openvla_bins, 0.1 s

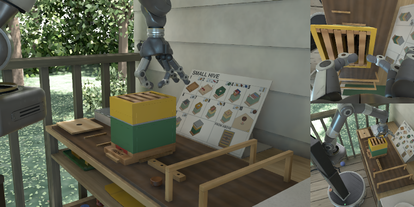R 1 -60 1145, 0 98 22, 80 -13 58, 22, tips 0 -24 160, 30 124 158, 0 22 162, -30 124 158. Base. Camera 445, 0 -97 -23

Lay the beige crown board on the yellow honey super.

128 128 128 128 128 128 182 128 111 130 128 122 132 128 146 130 128 121 132 128 128 128
